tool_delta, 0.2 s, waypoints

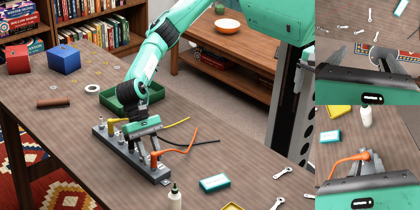R -15 856 1030, 31 78 -55, -88 1 -48, 32. L 406 604 969, 0 100 0, -64 0 77, 110. Camera 924, 0 54 84, 100 0 0

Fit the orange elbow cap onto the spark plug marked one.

R500499497 L500500500500500500500
